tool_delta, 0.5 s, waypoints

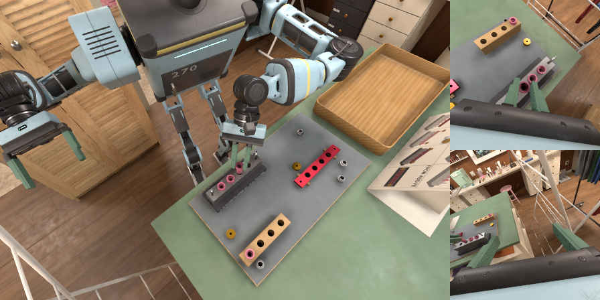R -409 453 237, 50 48 -72, -84 8 -53, 110. L 15 582 308, -14 80 -58, -97 0 23, 22. Base. Camera 702, -4 85 52, 100 5 0

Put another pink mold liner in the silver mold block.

L496500505500500500478 B500500500
